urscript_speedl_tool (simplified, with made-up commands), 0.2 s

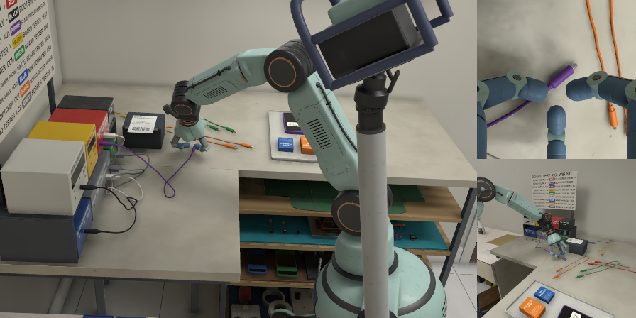R -93 804 1445, 5 85 52, 91 -25 32, 20, tips 0 -18 133, 16 9 133, -16 9 133. Base. Camera 1683, 3 51 86, 100 -6 0

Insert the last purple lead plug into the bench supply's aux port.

speedl(in_tool([-0.015, -0.005, 0.077, -0.02, -0.02, 0.04]), a=5)
rq_move(219)
set_thumb([0.000, 0.000, 0.000])
set_index([0.000, 0.000, 0.000])
set_middle([0.000, 0.000, 0.000])
set_base([0.000, 0.000, 0.00])
